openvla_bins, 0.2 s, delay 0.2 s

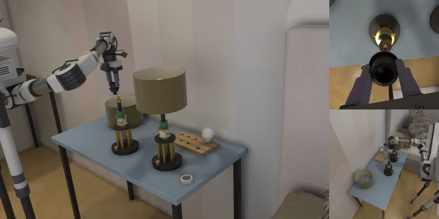R -253 -127 1623, 10 93 36, 79 15 -60, 37. Base. Camera 802, -8 -93 -35

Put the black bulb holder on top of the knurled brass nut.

130 134 131 128 128 128 1 128 128 128
